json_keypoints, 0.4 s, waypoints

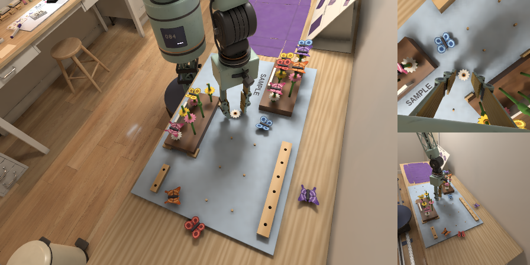R 662 316 870, 0 0 -100, 39 -92 0, 52. Base. Camera 1179 317 1531, -53 -17 -83, -7 99 -15
{"arm": {"points": [661.7, 316.7, 990.3, 647.8, 349.6, 870.2, 675.8, 283.1, 870.4]}, "base": [0.0, 0.0, 0.000]}

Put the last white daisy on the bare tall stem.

{"arm": {"points": [661.6, 316.8, 981.3, 647.7, 349.7, 861.2, 675.8, 283.3, 861.4]}}
